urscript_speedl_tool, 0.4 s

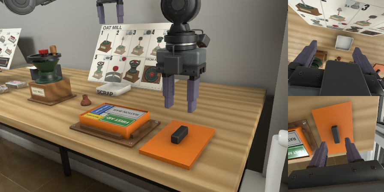R 74 185 467, 0 100 0, 83 0 -55, 45. L -145 0 1024, 0 100 0, 85 0 -53, 94. Base. Camera 285, -2 33 94, 100 5 0

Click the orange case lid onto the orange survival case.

speedl(in_tool([0.000, 0.003, 0.029, 0.00, 0.00, 0.00]), a=5) # right
rq_move(133) # right
speedl(in_tool([0.000, 0.000, 0.000, 0.00, 0.00, 0.00]), a=5) # left
rq_move(0) # left
set_base([0.000, 0.000, 0.000])
